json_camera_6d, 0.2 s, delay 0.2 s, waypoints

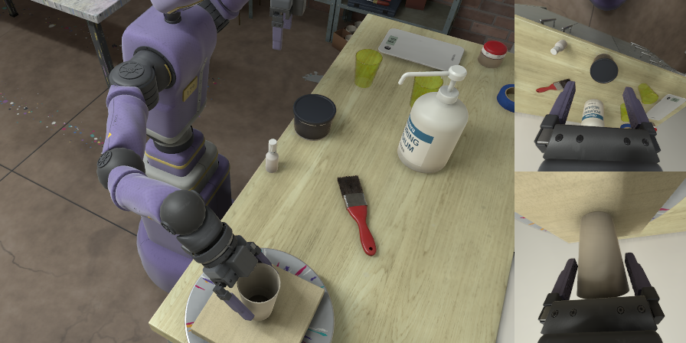R 2 187 691, 60 72 34, 50 -67 55, 68. L 52 -286 917, -1 64 77, 29 -74 61, 68. Camera 801, 0 -64 -77
{"right": {"position": [0.002, 0.187, 0.691], "rotation": [-0.625, 0.165, 0.763, 0.498, -0.669, 0.552], "gripper": 0.068}, "left": {"position": [0.052, -0.286, 0.917], "rotation": [-0.957, -0.228, 0.179, 0.290, -0.737, 0.610], "gripper": 0.068}}

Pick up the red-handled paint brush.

{"right": {"position": [-0.028, 0.138, 0.679], "rotation": [-0.625, 0.165, 0.763, 0.498, -0.668, 0.552], "gripper": 0.068}, "left": {"position": [0.051, -0.286, 0.917], "rotation": [-0.956, -0.231, 0.182, 0.295, -0.737, 0.608], "gripper": 0.068}}
